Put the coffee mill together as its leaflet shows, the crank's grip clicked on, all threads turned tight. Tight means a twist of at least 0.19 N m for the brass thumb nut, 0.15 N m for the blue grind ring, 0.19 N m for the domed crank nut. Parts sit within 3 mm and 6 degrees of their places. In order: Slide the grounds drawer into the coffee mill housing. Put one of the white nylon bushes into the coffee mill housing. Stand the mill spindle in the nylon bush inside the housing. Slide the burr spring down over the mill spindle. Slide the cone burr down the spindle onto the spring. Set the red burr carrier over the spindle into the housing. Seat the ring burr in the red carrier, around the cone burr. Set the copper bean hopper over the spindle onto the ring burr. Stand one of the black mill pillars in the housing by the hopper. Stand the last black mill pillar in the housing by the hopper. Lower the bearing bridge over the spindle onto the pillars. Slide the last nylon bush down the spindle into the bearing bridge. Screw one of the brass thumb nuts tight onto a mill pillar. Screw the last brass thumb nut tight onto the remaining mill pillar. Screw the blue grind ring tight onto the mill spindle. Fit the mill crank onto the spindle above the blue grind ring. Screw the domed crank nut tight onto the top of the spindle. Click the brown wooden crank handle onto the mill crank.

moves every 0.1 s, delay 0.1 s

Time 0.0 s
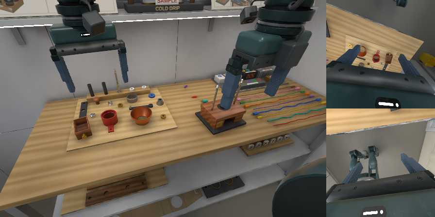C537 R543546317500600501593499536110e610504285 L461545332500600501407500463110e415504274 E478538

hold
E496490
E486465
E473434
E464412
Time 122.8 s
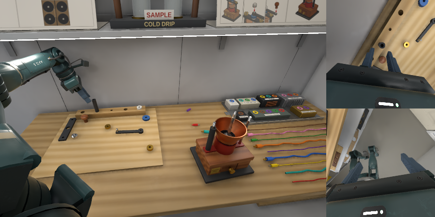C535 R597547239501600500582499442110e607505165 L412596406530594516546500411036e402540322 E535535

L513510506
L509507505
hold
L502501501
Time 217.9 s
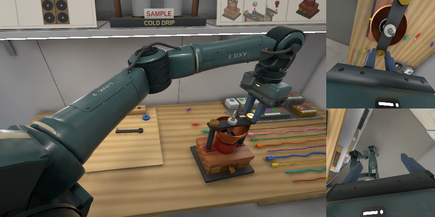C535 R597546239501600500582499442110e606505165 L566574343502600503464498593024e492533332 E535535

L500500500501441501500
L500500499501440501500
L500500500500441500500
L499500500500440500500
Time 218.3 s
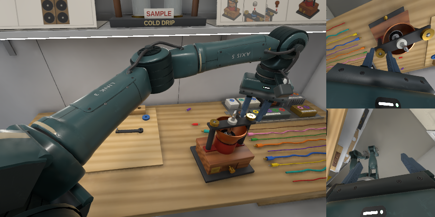C535 R597546239501600500582499442110e606505165 L566574343499600503405498533034e493532331 E535535

L500500499501440500500
L500500499501441500500
L500500500500441500500
L500500500500440500500
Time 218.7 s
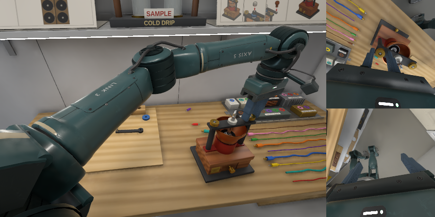C535 R597546239501600500582499442110e606505165 L565574343497600501415498447034e494532330 E535535

L500500499500440500500
L500500499501440500500
L500500500501440501500
L500500500500440501500
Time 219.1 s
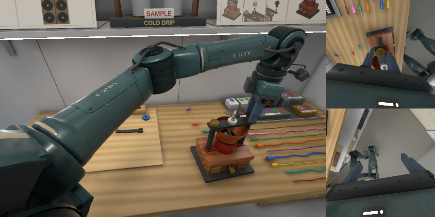C535 R597546239501600500582499442110e606505165 L566574343497600499487498401034e494532330 E535535

L500500499500440500500
L500500500501440500500
L501500500501440500500
L501500500500441500500
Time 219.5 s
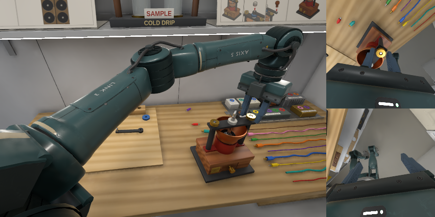C535 R597546239501600500582499442110e606505165 L566574343499600497569498428034e493532331 E535535

L500500500500440500500
L500500500500440501500
L501500500500440501500
L501500500501440501500
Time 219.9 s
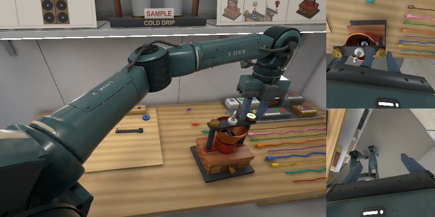C535 R597546239501600500582499442110e606505165 L566574343502600497598498519034e492531332 E535535

L500500501501441500500
L500500501501440500500
L500500501500440500500
L500500500500444500500
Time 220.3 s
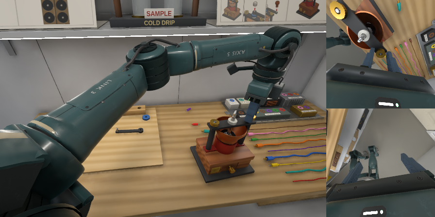C535 R597546239501600500582499442110e606505165 L566574343503600501557498582034e491531332 E535535

L499500500500465500500
hold
hold
hold
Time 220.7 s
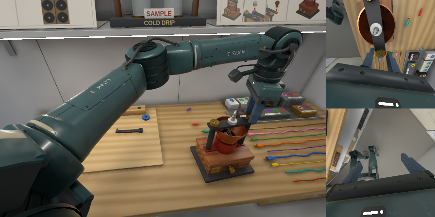C535 R597546239501600500582499442110e606505165 L566574343503600502518498598034e490530332 E535535

L500500500500523500466
L500500500500546500500
L500500500499554500500
L500500499499555500500
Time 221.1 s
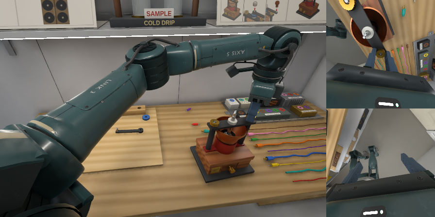C535 R597546239501600500582499442110e606505165 L566574343503600500558498582025e490530332 E535535

L500500499500555500500
L500500499500556500500
L500500499499556500500
L500500499499556500500
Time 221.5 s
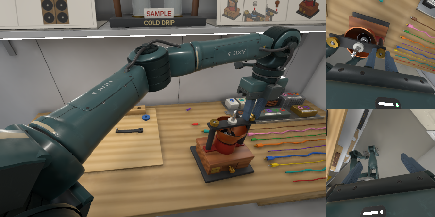C535 R597546239501600500582499442110e606505165 L566574343502600498600498503025e492531331 E535535

L499500499499555500500
L499500499499555499500
L499500499499556500500
L499500499499556500500
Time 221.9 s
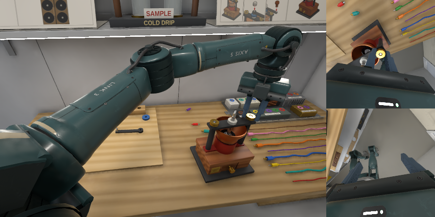C535 R597546239501600500582499442110e606505165 L566574343500600497577498437025e493532331 E535535

L498500499499555499500
L498500499499555499500
L498500499499556500500
L498500500499555500500
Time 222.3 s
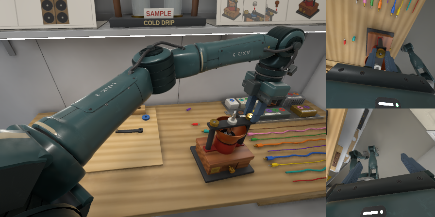C535 R597546239501600500582499442110e606505165 L566574343498600499496498400025e494532330 E535535

L498500500499556500500
L498500500499555501500
L498500500499556501500
L498500501499555500500
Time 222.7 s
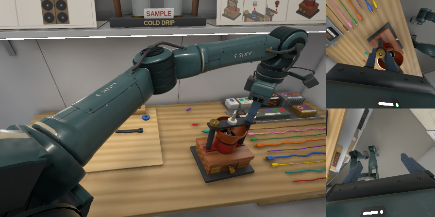C535 R597546239501600500582499442110e606505165 L566574343497600501431499428024e494532330 E535535

L498500501499555500500
L498500501500555500500
L499500501500556500500
L499500501500556500500
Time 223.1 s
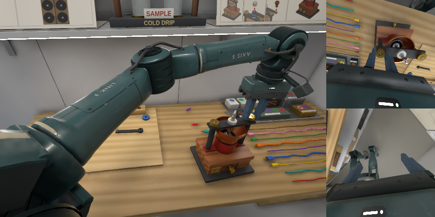C535 R597546239501600500582499442110e606505165 L566574343499600502400499501024e493532331 E535535

L499500501500555500500
L499500501500555500500
L500500501500556500500
L500500501500552500500
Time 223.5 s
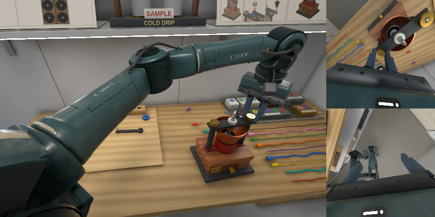C535 R597546239501600500582499442110e606505165 L566574343501600503433498574024e492532332 E535535

L500500501500533500500
L500500501500513500500
hold
hold
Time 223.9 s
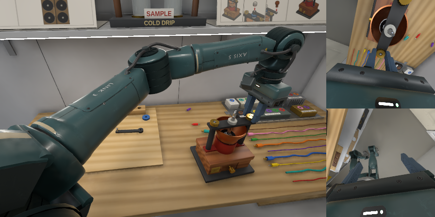C535 R597546239501600500582499442110e606505165 L566574343502600503468498595024e492533332 E535535

L500500501500475500510
L499500501500450500500
L500500500501441500500
L500500499501440501500
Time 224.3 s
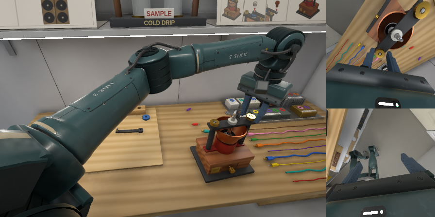C535 R597546239501600500582499442110e606505165 L566574344501600503429498570034e492533332 E535535

L500500499500439501500
L499500500500440500500
L499500500501441500500
L500500500501441500500
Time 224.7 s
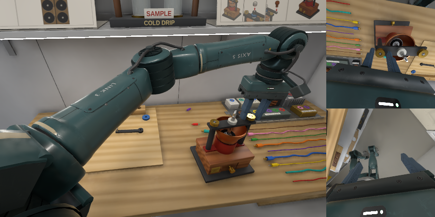C535 R597546239501600500582499442110e606505165 L565574343498600502401498488034e494532331 E535535

L500500499500441500500
L500500499500441500500
L500500500500440500500
L500500500501440500500
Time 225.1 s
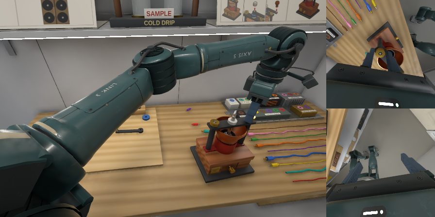C535 R597546239501600500582499442110e606505165 L566574343497600500446498416034e494532330 E535535

L500500500501441501500
L500500499500440501500
L501500499500440500500
L501500500501440500500
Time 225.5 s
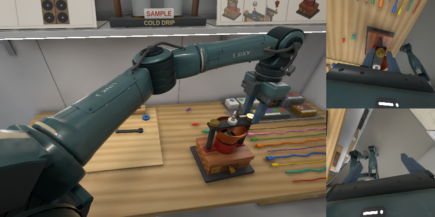C535 R597546239501600500582499442110e606505165 L566574343498600497531498405034e494532330 E535535

L500500500501440500500
L500500500500441500500
L500500500500440500500
L501500500500440501500
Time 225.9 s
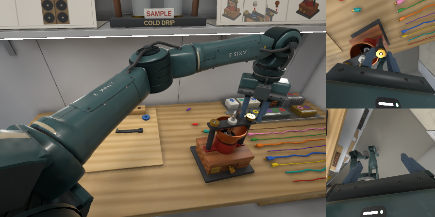C535 R597546239501600500582499442110e606505165 L566574343501600497593498464034e492532331 E535535

L501500500500441501500
L501500500501440501500
L500500501501440500500
L500500501500440500500
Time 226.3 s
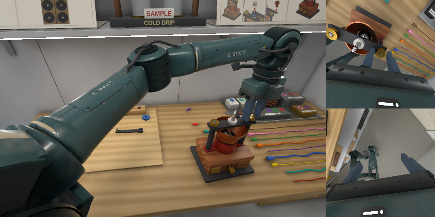C535 R597546239501600500582499442110e606505165 L566574343503600499587498550034e491531332 E535535

L499500501500441500500
L500500500500444501500
L500500500500464500500
hold
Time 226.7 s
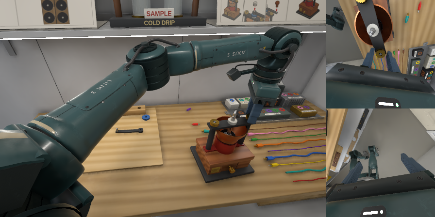C535 R597546239501600500582499442110e606505165 L566574343503600501523498597034e491531332 E535535

L500500500500498500500
L500500500
L500500500500504500465
L500500500500523500500
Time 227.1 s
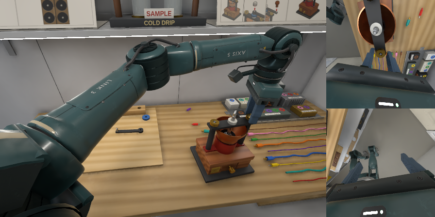C535 R597546239501600500582499442110e606505165 L566574343503600501519498598034e491530332 E535535

L500500500500543500500
L500500500500553500500
L500500500500555500500
L500500499499556500500
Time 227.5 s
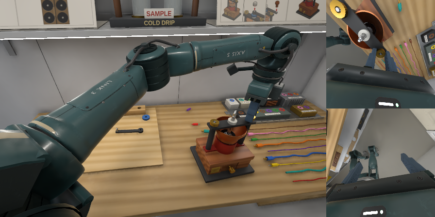C535 R597546239501600500582499442110e606505165 L566574343503600500573498568024e491531332 E535535

L500500499499556500500
L500500499499557500500
L499500499499555499500
L499500499499555499500
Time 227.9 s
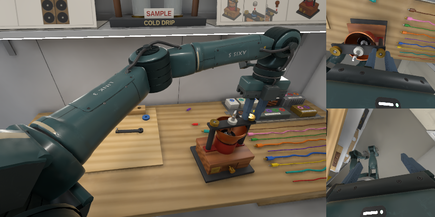C535 R597546239501600500582499442110e606505165 L566574343501600497600498493024e492532331 E535535

L499500499499556499500
L499500499499556500500
L499500499499556500500
L499500499499555500500
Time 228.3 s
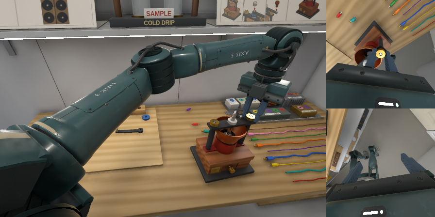C535 R597546239501600500582499442110e606505165 L566574343499600497563499422024e493532331 E535535

L499500499499556499500
L498500500499556500500
L498500500499556500500
L498500500499555500500
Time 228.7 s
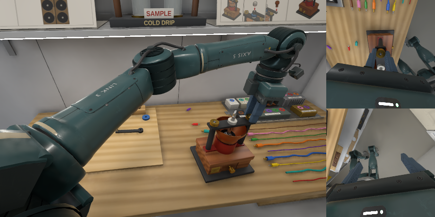C535 R597546239501600500582499442110e606505165 L566575343498600499486499401024e494532330 E535535

L498500500499556501500
L498500500499556501500
L499500500499555501500
L499500500499556501500
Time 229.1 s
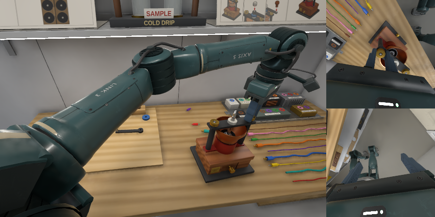C535 R597546239501600500582499442110e606505165 L566575343498600502413499452024e494532330 E535535

L499500501499556501500
L499500501499556501500
L499500501500556501500
L499500501500555500500
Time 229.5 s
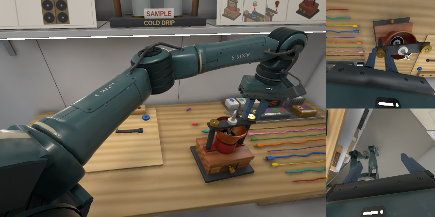C535 R597546239501600500582499442110e606505165 L566575343499600503402499522024e493532331 E535535

L499500501500555500500
L500500501500555500500
L500500501500552500500
L500500501500533500500
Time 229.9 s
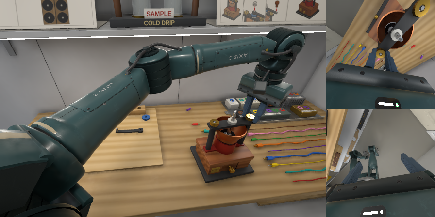C535 R597546239501600500582499442110e606505165 L566575343501600503449498586024e492533332 E535535

L500500501500513500500
hold
hold
L499500501500474500510
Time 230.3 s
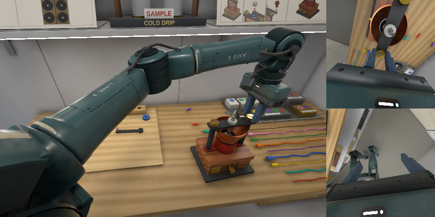C535 R597546239501600500582499442110e606505165 L566575343502600503468498595024e492533332 E535535

L499500501500450500500
L499500501500440501500
L500500499500440501500
L500500499501439500500
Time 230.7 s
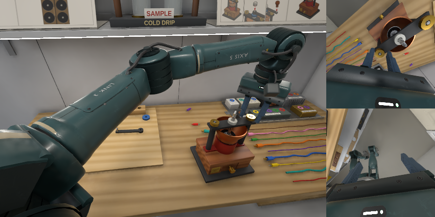C535 R597546239501600500582499442110e606505165 L566575343499600503415498552034e492533331 E535535

L500500500501439500500
L500500500501440500500
L500500499500440500500
L500500499500441500500
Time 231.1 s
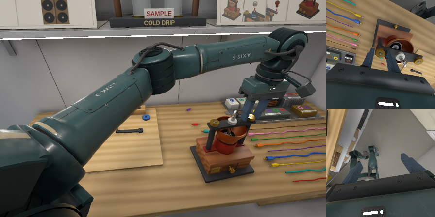C535 R597546239501600500582499442110e606505165 L566575343497600502406498466034e494532331 E535535

L500500499500441500500
L500500499500440501500
L500500500500439501500
L500500500501440500500
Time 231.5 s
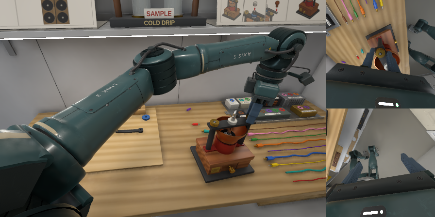C535 R597546239501600500582499442110e606505165 L566575343497600499467498406034e495532330 E535535

L500500500501441500500
L500500500500440500500
L501500500500440500500
L501500500501441501500
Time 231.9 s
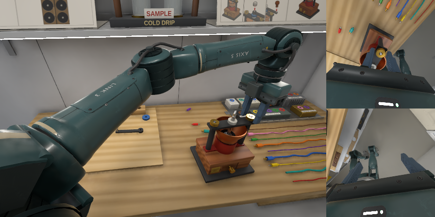C535 R597546239501600500582499442110e606505165 L566575343499600497553498415034e494532331 E535535

L500500500501440501500
L500500500500440500500
L500500500500440500500
L500500500500440501500
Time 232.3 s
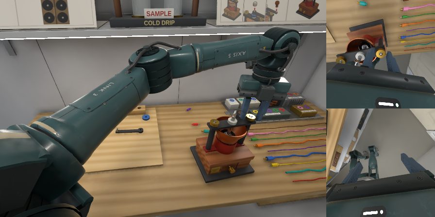C535 R597546239501600500582499442110e606505165 L566575343502600497599498487034e492532332 E535535

L501500500501440501500
L500500500501440500500
L500500501500444500500
L500500501500465500500
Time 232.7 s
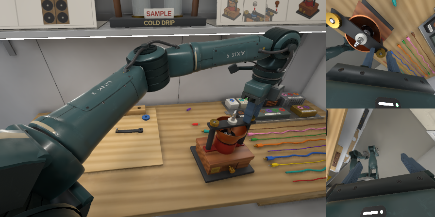C535 R597546239501600500582499442110e606505165 L566575343503600500572498569034e491531332 E535535

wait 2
L500500500500500500500
hold
L500500500
L500500500500504500466
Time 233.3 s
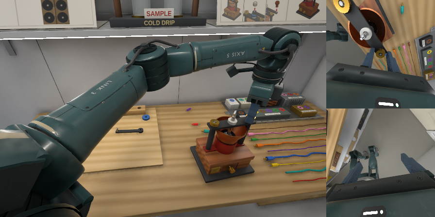C535 R597546239501600500582499442110e606505165 L566575343503600500557498582034e491531332 E535535

L500500500500521500500
L500500500499540500500
L500500499499549500500
L500500499500551500500
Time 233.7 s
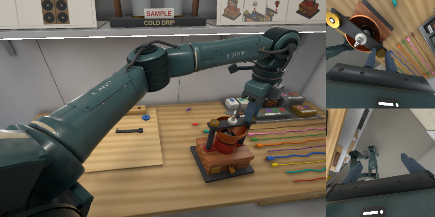C535 R597546239501600500582499442110e606505165 L566575343503600498589498546025e491532332 E535535

L500500499500551500500
L499500499499551500500
L499500499499551500500
L499500499499551500500
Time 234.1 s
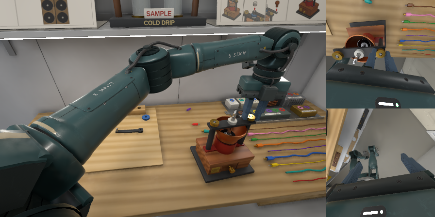C535 R597546239501600500582499442110e606505165 L566575343501600497598498482025e492532331 E535535

L499500499499551499500
L499500499499551499500
L499500499499551500500
L499500499499551500500
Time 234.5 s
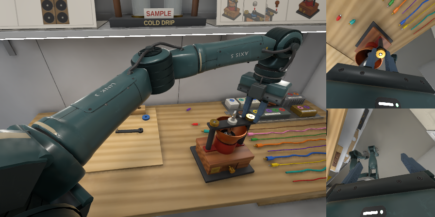C535 R597546239501600500582499442110e606505165 L566575343499600498559499419025e493532331 E535535

L499500499499551500500
L499500500499550500500
L498500500499551500500
L498500500498551500500
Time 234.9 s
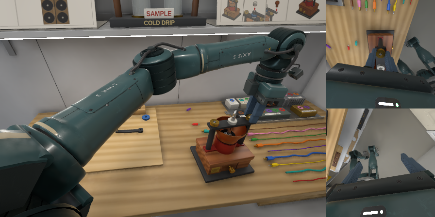C535 R597546239501600500582499442110e606505165 L566575343497600500488499401025e494532330 E535535

L498500500498551500500
L498500500499549501500
L499500500499542501500
L499500500499534501500
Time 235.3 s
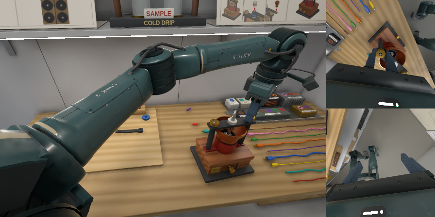C535 R597546239501600500582499442110e606505165 L566575343497600501425499434025e494532330 E535535

L499500500499530501500
L499500500500528500500
L499500499500521500500
L499500499499514500500
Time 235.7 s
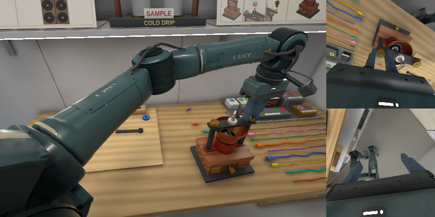C535 R597546239501600500582499442110e606505165 L566575343498600503404499470025e494532330 E535535

L499500499499511501500
L499500499500510501500
L499500499500510501500
L499500499499509500500
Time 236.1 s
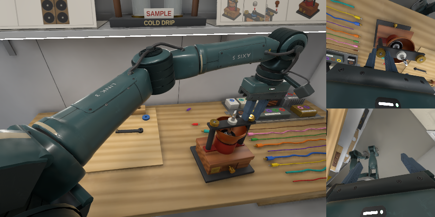C535 R597546239501600500582499442110e606505165 L566575343498600503401499485024e494532331 E535535

L499500499499506500500
hold
L499500500500502501500
hold
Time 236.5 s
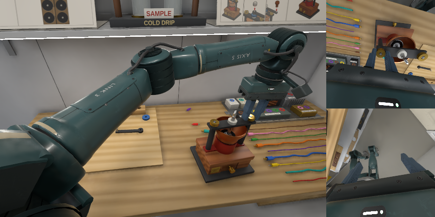C535 R597546239501600500582499442110e606505165 L566575343499600502400499491024e493533331 E535535

hold
hold
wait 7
L499500500500509501500
L499500500500516501500
